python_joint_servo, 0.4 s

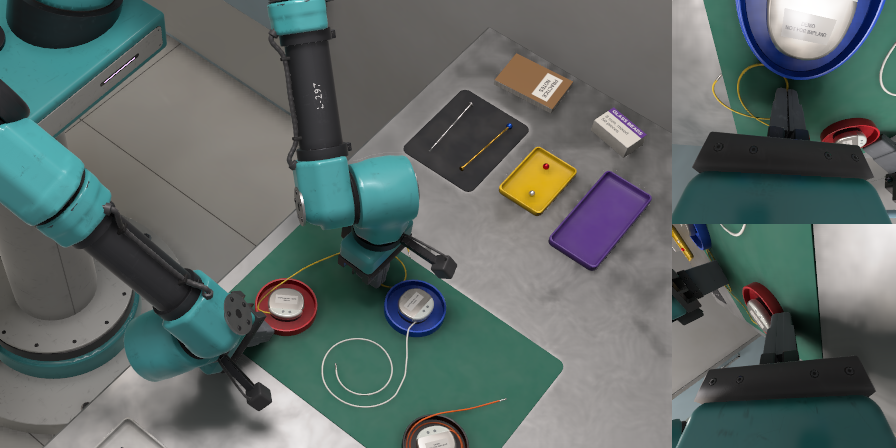R joints 2 51 93 47 39 -32, 639 -124 819, 13 73 -67, -11 -66 -74, 0. L joints -18 60 84 -27 46 36, 706 43 818, -1 0 -100, -5 -100 0, 0. Camera 1120 -708 2121, -31 49 -81, 80 60 5
right.servo_j([0.039, 0.885, 1.628, 0.828, 0.677, -0.566])
right.gripper.move(0.000)
left.servo_j([-0.312, 1.049, 1.466, -0.470, 0.803, 0.620])
left.gripper.move(0.000)

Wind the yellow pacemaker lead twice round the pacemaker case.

right.servo_j([0.038, 0.887, 1.628, 0.827, 0.674, -0.565])
left.servo_j([-0.322, 1.026, 1.459, -0.456, 0.832, 0.609])
